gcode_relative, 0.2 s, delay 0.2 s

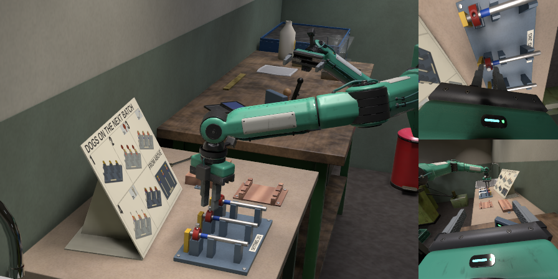R 591 -10 296, -19 98 -7, 98 19 7, 110. L 408 838 98, 1 0 -100, -99 13 -1, 22. Base. Camera -426 2154 812, 51 -79 -33, -83 -56 6

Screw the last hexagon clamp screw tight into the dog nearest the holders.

T2 G91 G1 X0.7 Y0.4 Z1.3 A-0.5 B0.2 C23.6 S22.4
